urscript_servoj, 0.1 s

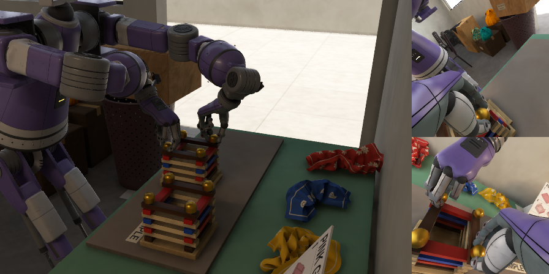R joints 113 22 -105 127 49 -100 124, 415 -24 138, 0 0 -100, 95 -31 0, 17, tips 15 31 124, 24 63 125, 6 63 125, -10 43 56. L joints 111 4 -102 43 111 -114 -157, 517 76 137, 0 0 -100, 95 -31 0, 17, tips 16 -31 124, 24 -63 125, 6 -63 125, -10 -43 56. Torso joints 444. Base. Camera 922 -1007 634, -34 85 -39, 93 37 1
servoj([1.9745, 0.3865, -1.8254, 2.2152, 0.8600, -1.7464, 2.1689]) # right
rq_move(209) # right
set_thumb([0.015, 0.031, 0.124]) # right
set_index([0.024, 0.063, 0.125]) # right
set_middle([0.006, 0.063, 0.125]) # right
set_ring([-0.010, 0.043, 0.056]) # right
servoj([1.9386, 0.0660, -1.7862, 0.7507, 1.9289, -1.9843, -2.7460]) # left
rq_move(209) # left
set_thumb([0.016, -0.031, 0.124]) # left
set_index([0.024, -0.063, 0.125]) # left
set_middle([0.006, -0.063, 0.125]) # left
set_ring([-0.010, -0.043, 0.056]) # left
set_torso([0.444])
set_base([0.000, 0.000, 0.0000])

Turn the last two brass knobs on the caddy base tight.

servoj([1.9876, 0.4125, -1.8341, 2.2364, 0.8373, -1.6997, 2.1045]) # right
rq_move(210) # right
set_thumb([0.015, 0.030, 0.124]) # right
set_index([0.025, 0.063, 0.125]) # right
set_middle([0.006, 0.064, 0.125]) # right
servoj([1.9353, 0.0861, -1.7668, 0.7593, 1.9505, -1.9688, -2.6793]) # left
rq_move(242) # left
set_thumb([0.016, -0.030, 0.124]) # left
set_index([0.025, -0.063, 0.125]) # left
set_middle([0.007, -0.064, 0.125]) # left
